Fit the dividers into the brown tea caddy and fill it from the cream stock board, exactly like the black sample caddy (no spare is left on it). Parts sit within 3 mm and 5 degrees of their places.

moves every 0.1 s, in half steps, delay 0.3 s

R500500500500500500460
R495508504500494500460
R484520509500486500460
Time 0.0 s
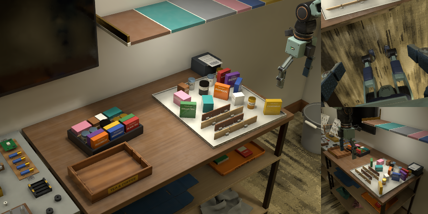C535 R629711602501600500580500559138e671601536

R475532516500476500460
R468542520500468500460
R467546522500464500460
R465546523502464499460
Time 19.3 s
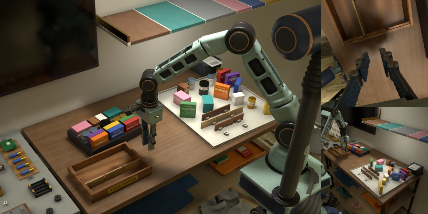C535 R495769580500600499441500581028e565651567

R580492570502502499500
R580490570502502499500
R579492568
R581492569499502498500
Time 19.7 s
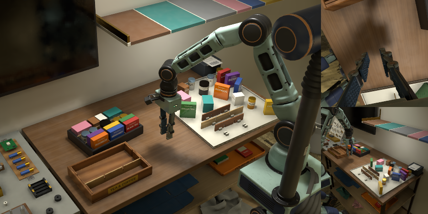C535 R513767595500600499442501582028e577645571

R581492569
R581496569
R583500569
R582504565502502499500
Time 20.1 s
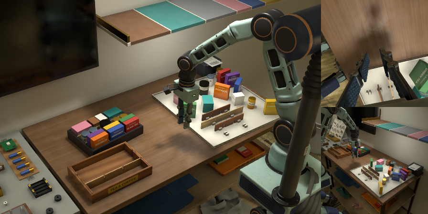C535 R531765610500600499443500582028e588641573

R582508565
R583510567
R582512565
R584514563
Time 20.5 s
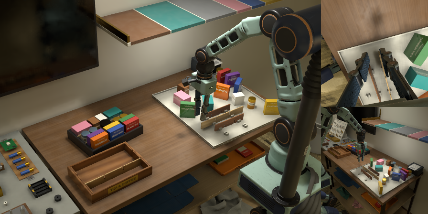C535 R547766623499600499444500583028e596640576

R578514558
R562512546501500498500
R545510532
R524504516
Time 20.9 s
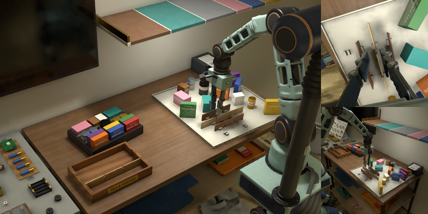C535 R567769639499600499444500583028e602642582

hold
R498500501
hold
R500504500
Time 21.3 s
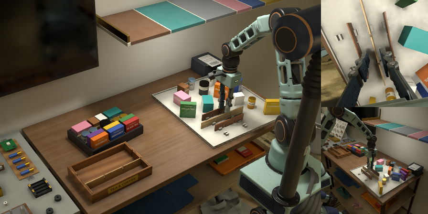C535 R575770645500600500444500583028e605643586

R498524501
R498544501
R498550501498500499500
R498542501
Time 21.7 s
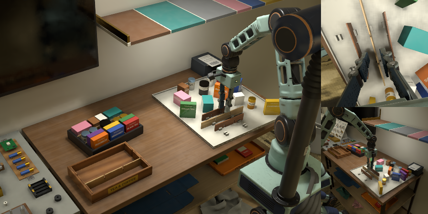C535 R575771645500600500444500583028e605643586

R500522500
hold
R500500500
R500500500500500500472
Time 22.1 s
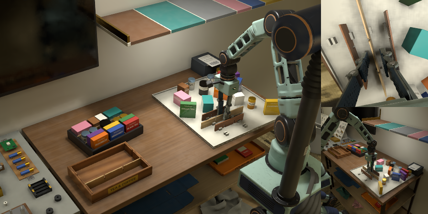C535 R575781645501600499444502583028e603648592

hold
hold
hold
hold
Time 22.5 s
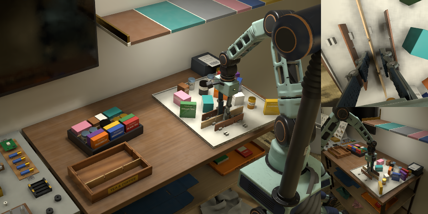C535 R575781645501600499444501583024e603648592

hold
R500496500
R500472500
R493448496
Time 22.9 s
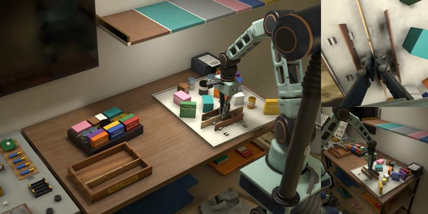C535 R575781645501600499444501583002e603648592

R463448476
R432464454
R414480442500498500500
R406490438
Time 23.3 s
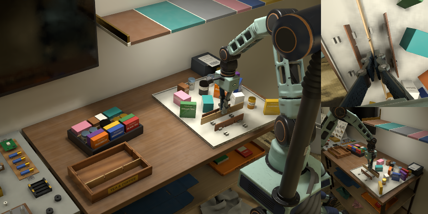C535 R573773644500600499444501583002e604645588

R410496437
R410496437
R408494438
R408494438498498501500
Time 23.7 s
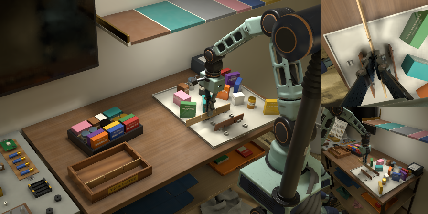C535 R555770632501600500443501582002e598642581

R408496438
R408496438501498502500
R408496438
R410494437
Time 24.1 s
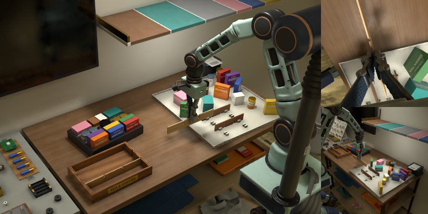C535 R535768618501600499443501582002e590643578

R410496437
R408496438498498501500
R408496436
R408494438
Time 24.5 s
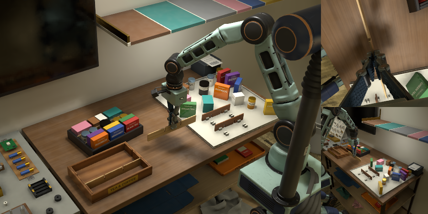C535 R515767604501600500442501582002e580645575

R410494437501498502500
R408496438
R410496437
R411494439499498502500
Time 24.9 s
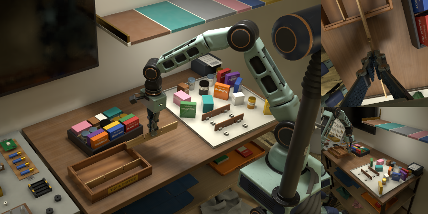C535 R495766590501600499441501581002e569651572

R408494438
R410498437
R412502437
R418506443501498502500
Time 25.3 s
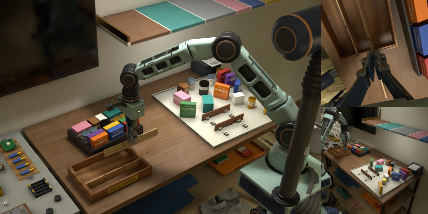C535 R475765577501600499440502580002e556659568

R440518460
R461526474
R482518489
hold
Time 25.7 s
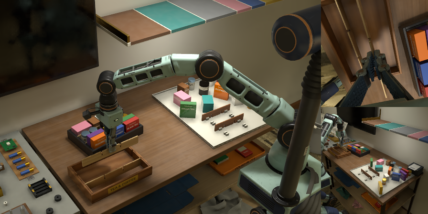C535 R458765565501600499440502580002e542673561

hold
hold
R502508499
R504514499501500502500
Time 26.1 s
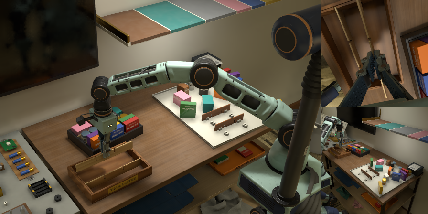C535 R453769562500600499440501580002e538679558

R502516501
R501512502
R500514500
R500514500
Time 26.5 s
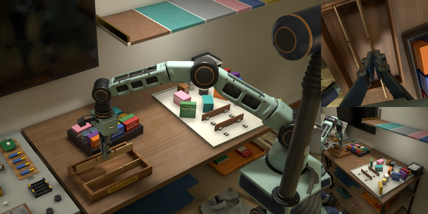C535 R453771561500600499440500580002e538678559

R500516500
R500518500
R500522500
R500526500
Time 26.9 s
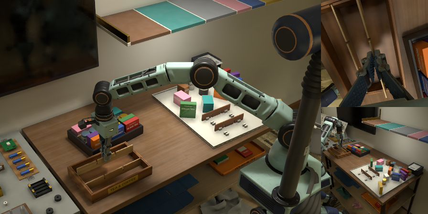C535 R453774562499600499440500580002e538679559

R500528500
R500522500
R500512500
hold
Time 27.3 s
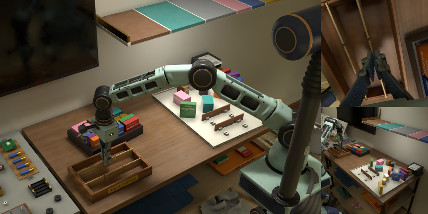C535 R453779562500600499440500580002e537681559

hold
hold
R500504500498500501510
hold
hold
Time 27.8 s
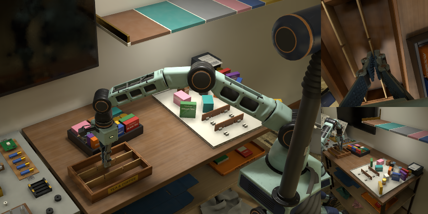C535 R453781561500600500440500580002e536683559

hold
R500482500
R500456500
R520444511
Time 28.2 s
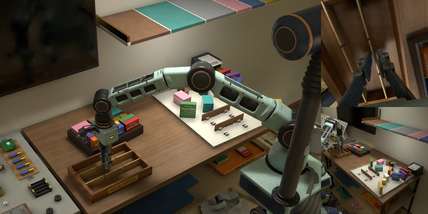C535 R453782562500600499440501580016e536683559

R551450531
R577468548
R590484555500502500500
R594494555500502500512
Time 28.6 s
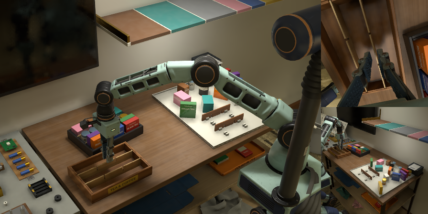C535 R456773563500600499440500580016e539678560

R596494555
R596496557
R596496557499502498500
R594496555
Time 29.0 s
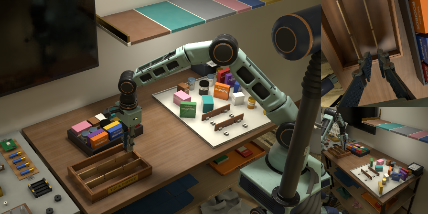C535 R476769575498600499440499580019e553661566

R596496557
R594498557501502498500
R594498555
R596496557
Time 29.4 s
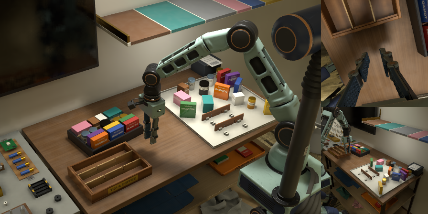C535 R497768587498600499441500581028e568650570

R596496557
R596496555499502498500
R596496557
R594496555
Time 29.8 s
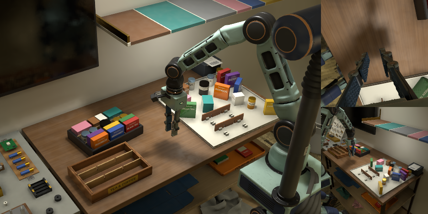C535 R518768600499600500441499581028e581644572

R594498555
R599498558501502498500
R596496557
R598496556
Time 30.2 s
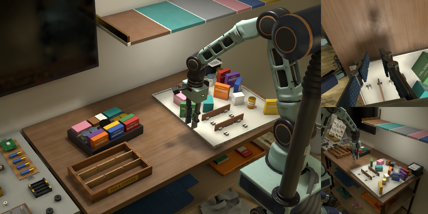C535 R539767612499600499442500582028e592640573

R596496557
R593500553499502498500
R593504553
R576514544
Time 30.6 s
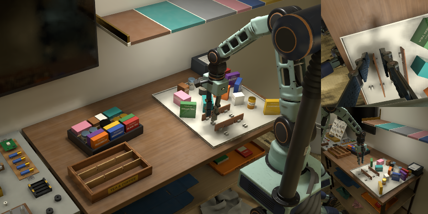C535 R561766625499600500443500582028e601638573

R551524531
R528522517
R511512507
hold
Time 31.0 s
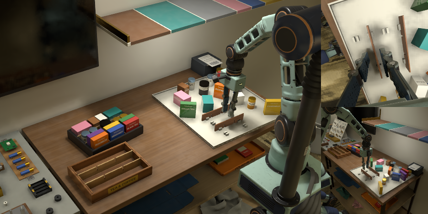C535 R579768635499600499443500582028e608638577

hold
hold
R499522498502502499500
R499542496
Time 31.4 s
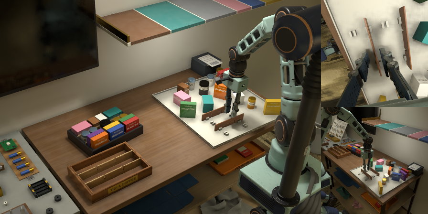C535 R581771636500600499443500582028e608640579

R499548498
R500536500
R500520500
hold
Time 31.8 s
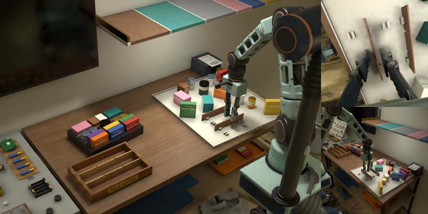C535 R581776636500600500444500583028e607641582

hold
R500500500499500498472
hold
R500500500500500500500
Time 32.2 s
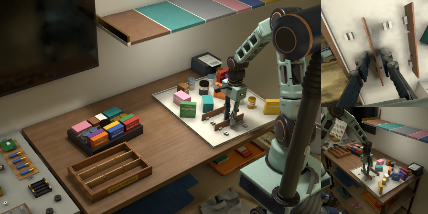C535 R581780636500600500444500583028e606643585

hold
hold
hold
R500496500
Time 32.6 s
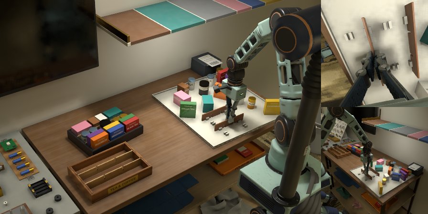C535 R581780636500600500444500583003e606643585

R500472500
R493448496500502500500
R463448476500510500500
R432464456500520500500
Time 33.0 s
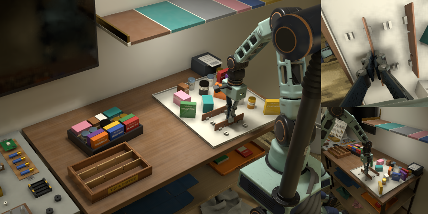C535 R581779636500600500444500583002e606643585

R414480444500526500500
R409492442498528501500
R407496440498530501500
R407496440499530502500
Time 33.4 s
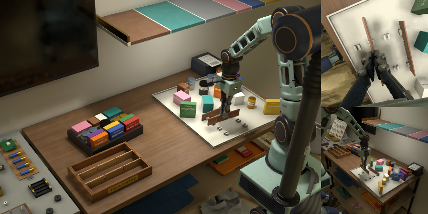C535 R571769629501600501453500588002e605638576

R409496442499530502500
R407496440499530502500
R407496440498530501500
R409496442498532501500
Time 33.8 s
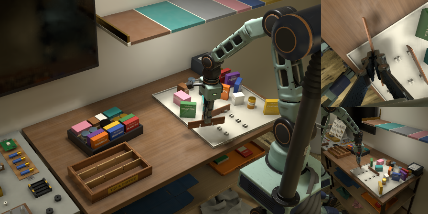C535 R551768616501600500474500597002e597638571

R409496440499532502500
R407496440501532502500
R407496440501532502500
R407496440499532502500e449518478
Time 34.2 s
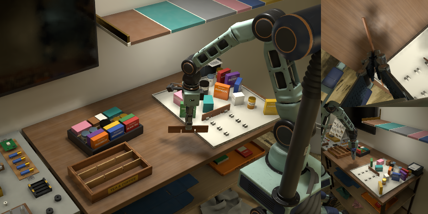C535 R531767603501600500498500600002e588640569

R409496440499532502500
R409496442501530502500
R409496440500530500500
R411496441498530501500
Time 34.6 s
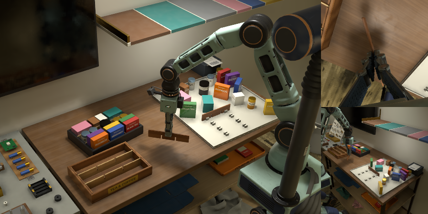C535 R511767590501600500522500598002e577643565

R409496440499532502500
R407496440501532502500
R407496440501530502500
R409496442501528502500
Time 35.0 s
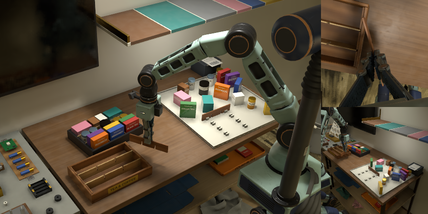C535 R491766577501600499544500590002e564649560

R411496441501528502500
R411496441501528502500
R412502443501528502500
R417508446499526502500
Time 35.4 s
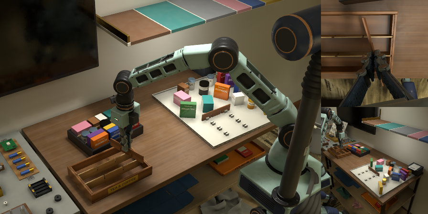C535 R470765564501600500564499577002e551659553

R440518460499518504500
R463526476501510504500
R480518489
hold
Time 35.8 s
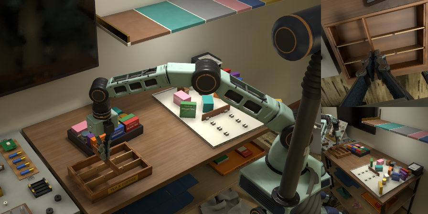C535 R452766552501600500578499563002e538675547

R501498502498500501500
hold
hold
R502506499
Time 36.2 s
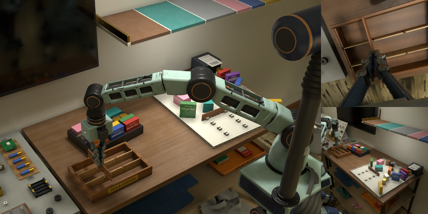C535 R449769550500600500580500560002e535681544

R502512499502500499500
R502516499
R500516500
R501516502
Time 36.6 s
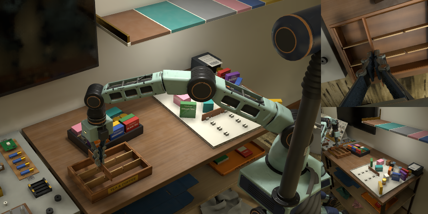C535 R449770550500600500580500560002e535681545

R501518502
R500520500
R500522500
R500522500
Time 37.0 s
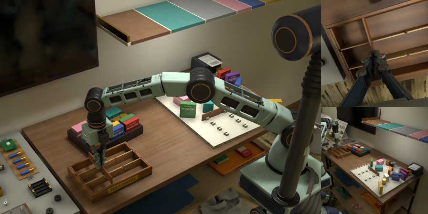C535 R449773550500600500580499560002e534682544

R500520500
R500520500
R500518500
R500512500
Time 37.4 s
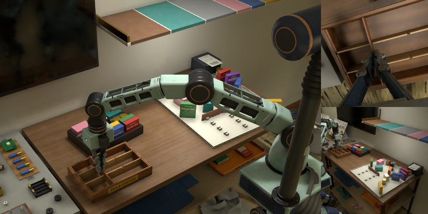C535 R449778550500600500580499560002e534684545

hold
hold
R500504500502500499510
hold
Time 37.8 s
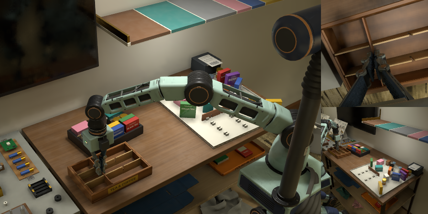C535 R449781550501600500580500560002e533685545

hold
R500500500501500502500
R500494500
R500472500
